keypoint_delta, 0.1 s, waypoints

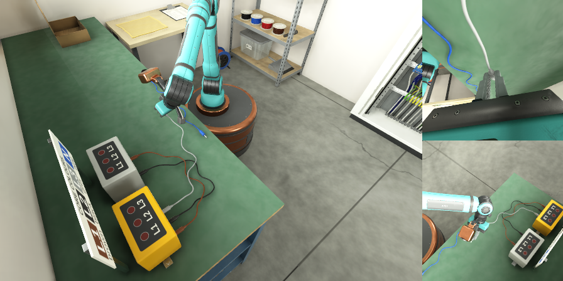R -208 623 683, -42 81 40, -68 0 -73, 11. Camera 695, -1 77 64, 100 1 0

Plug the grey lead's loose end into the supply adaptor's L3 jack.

R496496481455499446484499453
